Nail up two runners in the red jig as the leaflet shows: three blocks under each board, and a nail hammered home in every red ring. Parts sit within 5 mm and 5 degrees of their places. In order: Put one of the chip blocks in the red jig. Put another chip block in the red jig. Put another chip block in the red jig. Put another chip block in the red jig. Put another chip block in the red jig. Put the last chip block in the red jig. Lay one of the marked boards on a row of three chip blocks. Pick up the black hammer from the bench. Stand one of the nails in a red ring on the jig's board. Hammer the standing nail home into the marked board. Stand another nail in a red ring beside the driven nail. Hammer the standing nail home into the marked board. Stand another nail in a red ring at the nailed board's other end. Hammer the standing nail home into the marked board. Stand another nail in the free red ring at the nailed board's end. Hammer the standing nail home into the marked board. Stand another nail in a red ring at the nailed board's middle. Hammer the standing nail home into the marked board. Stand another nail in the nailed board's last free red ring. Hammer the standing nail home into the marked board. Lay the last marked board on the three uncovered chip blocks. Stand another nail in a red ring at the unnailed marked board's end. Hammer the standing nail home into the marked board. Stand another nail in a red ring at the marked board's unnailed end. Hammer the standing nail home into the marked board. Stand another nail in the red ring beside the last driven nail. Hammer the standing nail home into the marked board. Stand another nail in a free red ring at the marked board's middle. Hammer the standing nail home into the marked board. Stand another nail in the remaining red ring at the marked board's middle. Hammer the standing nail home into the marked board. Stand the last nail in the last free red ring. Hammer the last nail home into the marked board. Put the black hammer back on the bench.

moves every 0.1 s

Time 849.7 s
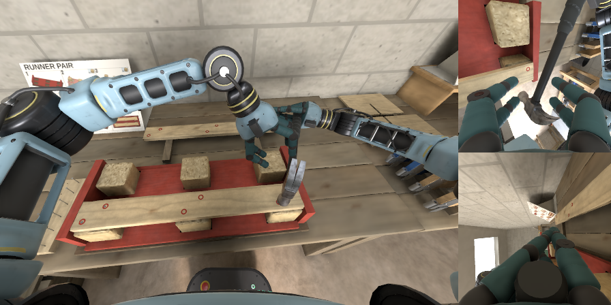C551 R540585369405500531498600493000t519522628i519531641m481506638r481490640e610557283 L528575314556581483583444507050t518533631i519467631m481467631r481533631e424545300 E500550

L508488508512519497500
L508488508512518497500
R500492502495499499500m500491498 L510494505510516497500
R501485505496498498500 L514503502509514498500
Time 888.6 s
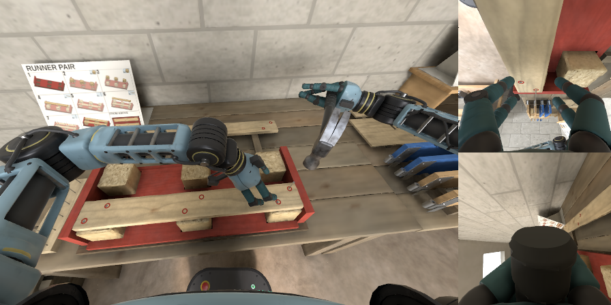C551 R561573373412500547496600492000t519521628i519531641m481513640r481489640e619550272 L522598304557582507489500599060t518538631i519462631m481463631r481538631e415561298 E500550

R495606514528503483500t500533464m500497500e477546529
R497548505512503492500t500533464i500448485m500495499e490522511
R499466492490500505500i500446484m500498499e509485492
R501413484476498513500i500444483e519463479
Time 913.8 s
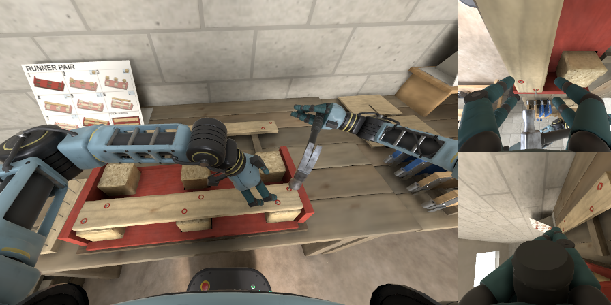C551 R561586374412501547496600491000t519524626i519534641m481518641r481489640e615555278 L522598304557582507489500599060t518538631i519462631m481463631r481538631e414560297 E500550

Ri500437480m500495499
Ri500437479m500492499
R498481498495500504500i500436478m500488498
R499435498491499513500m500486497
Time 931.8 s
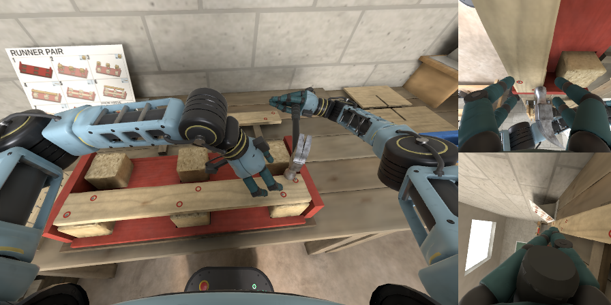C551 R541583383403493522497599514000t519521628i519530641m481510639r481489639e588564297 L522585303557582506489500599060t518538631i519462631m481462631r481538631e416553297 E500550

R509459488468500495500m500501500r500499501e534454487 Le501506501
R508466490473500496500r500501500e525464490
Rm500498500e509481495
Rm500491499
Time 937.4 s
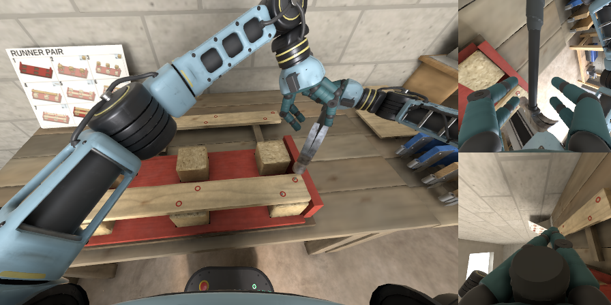C551 R564569376413504549502600495000t519521628i519530641m481509639r481490640e616547274 L548561328550582471570442459050t518533631i519467631m481467631r481533631e463541299 E500550

hold
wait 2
L498500497
hold
Rm500492498
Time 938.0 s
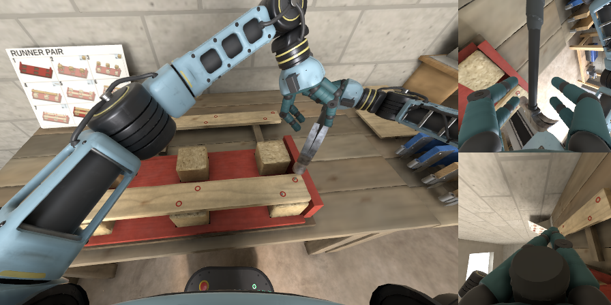C551 R565569376413504549502600495000t519521628i519530641m481508639r481490640e616547274 L548561327550582471570442459050t518533631i519467631m481467631r481533631e463541299 E500550

hold
Rm500491498
Lt500497500i500502500m500503500r500497500
L500502498t500495500i500505500m500505500r500495500
Rm500490498 L502505497t500495500m500505500r500495500
L506512495t500494500i500505500m500506500r500494500
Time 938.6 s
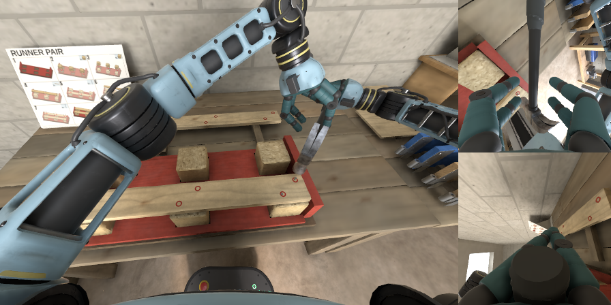C551 R564569376413504549502600495000t519521628i519530641m481511640r481490640e616547274 L549562327550582471570442459042t518529631i519470631m481471631r481530632e463542299 E500550

L509519493500501500500t500498499i500502499m500502499r500498499
Rm500487497 L508518493t500492498i500512498m500513497r500487497
Rm500486497 Lt500498500i500502500m500503500r500497500
Lt500493499i500509498m500510498r500490498
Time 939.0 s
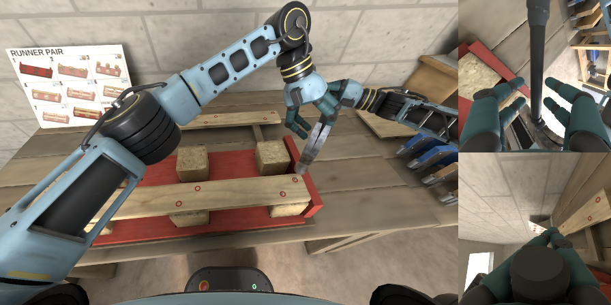C551 R565569376413504549502600495000t519521628i519530641m481512640r481490640e616547274 L552568326549582470570442458029t518523630i519478630m481479630r481521630e465544299 E500550

Rm500487497 Lt500499501i500500501m500500501r500500501
Lt500496501i500503501m500503501r500497501
L499499498t500497501i500502501m500502501r500503501
Lt500495500i500504500m500504500
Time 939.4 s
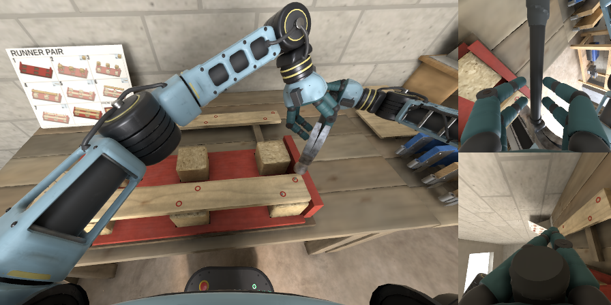C551 R564569376413504549502600495000t519521628i519530641m481513640r481490640e616547274 L552568326549582470570442458023t518519631i519480631m481481631r481520631e465544299 E500550

Rm500486496 Lt500499500i500504500m500505500r500502500
R499498498 Li500504500m500505500
Rm500487496 Li500504500m500499500
Rm500489497 Li500504501
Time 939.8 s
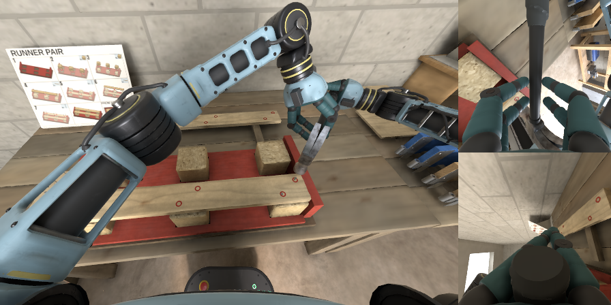C551 R565569376413504549502600495000t519521628i519530641m481507638r481490640e616547274 L552568326549582470570442458018t518519632i519484631m481483631r481522631e465544299 E500550

Rm500489497 Lt500498499i500501500m500503499r500498500
Lt500488495i500516493m500519493r500482494
Lt500479490i500529483m500532483r500469485
Rm500490497 Lt500474487i500535477m500536477r500466480
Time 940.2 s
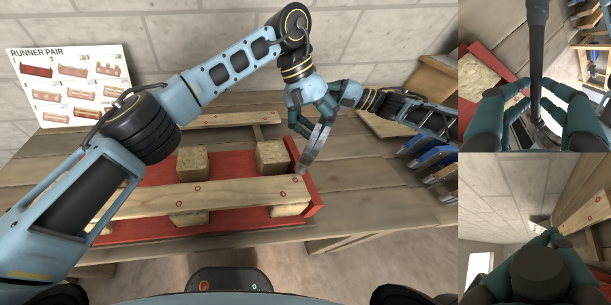C551 R565569376413504549502600495000t519521628i519530641m481507639r481490640e616547274 L552568326549582470570442458011t518515630i519488630m481488630r481515629e465544299 E500550

Rm500491498 Lr500468481
Lt500484493i500522486m500523485r500478488
Rm500491498 Lt500488495i500517490m500519489r500483491
Rm500491498 Lt500509504i500494506m500496505r500505505
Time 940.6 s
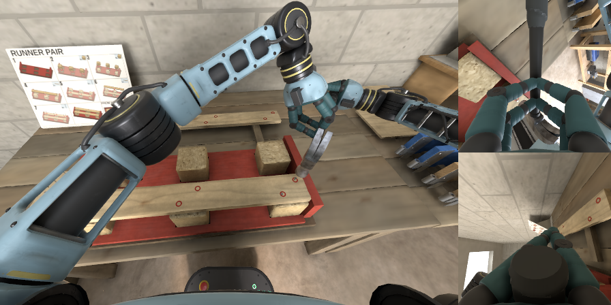C551 R565569376413503549502600496000t519521628i519530641m481511640r481490640e616547275 L552567326549582470570442458000t518508628i519497626m481497627r481508627e465544299 E500550

Li500495505r500504504
Li500496504m500498503r500502503
Lt500503501i500495502m500501501r500501501
Lt500502501i500494502m500498501r500503501
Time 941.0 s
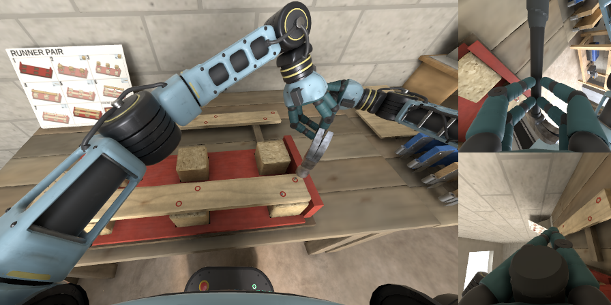C551 R565569376413503548502600496000t519521628i519530641m481512640r481490640e616547275 L552567326549582470570442458007t518516631i519493630m481495631r481511631e465544299 E500550

Rm500489497 Lt500506500i500488501m500489501r500509501
Rm500488497 Lt500509500i500484500m500481500r500513500
Lt500508500i500485500m500481500r500512500
Rm500489497 Li500490500m500485499
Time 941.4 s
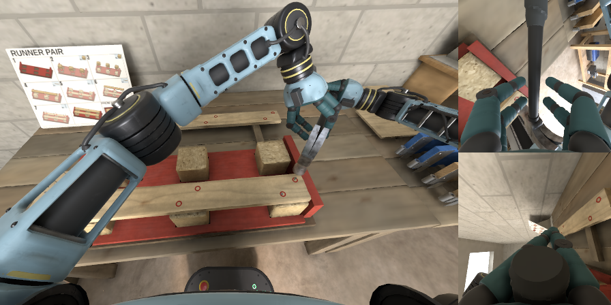C551 R564569376413504549502600495000t519521628i519530641m481510639r481490640e616547275 L552568326549582470570442458032t518525631i519477631m481478631r481523631e465544299 E500550

R499498499494501501500 Lm500493500r500504500
Rm500488497 Lm500498500
Rm500491498
hold
Rm500489498
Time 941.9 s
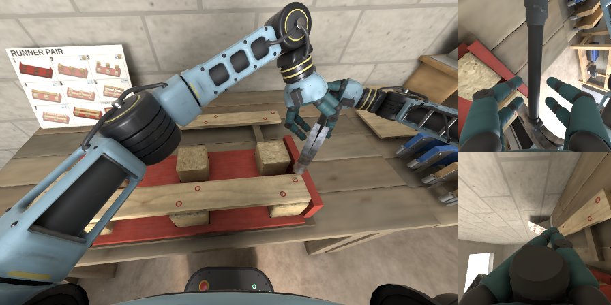C551 R565569376413504550502600494000t519521628i519530641m481510639r481490640e616547274 L552568326549582470570442458036t518526631i519474631m481474631r481526631e465544299 E500550

Rm500489498
hold
Rm500490498
Lt500499500i500501500m500501500r500499500
